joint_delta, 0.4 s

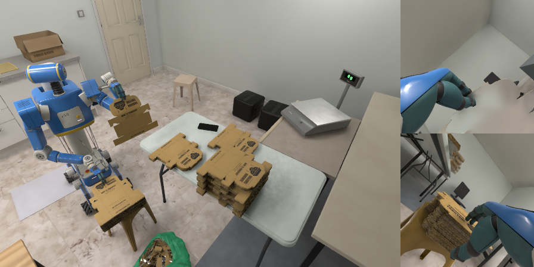R joints -3 12 -52 88 -75 -49 94, 471 -20 485, 60 0 -80, 80 -1 60, 74, tips 15 2 125, 21 90 126, 4 90 125. L joints 55 30 18 135 23 -109 14, 530 268 1134, 72 0 -69, -69 0 -72, 0, tips 15 -38 125, 22 -51 126, 4 -48 126. Torso joints 417. Base. Camera 1778 -194 1832, -58 53 -63, 67 74 0

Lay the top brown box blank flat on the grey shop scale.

R499500502508505500490499t500502500i500499500m500499500 L501500499500500500500500t501485495i499509497m501503498 B500500500
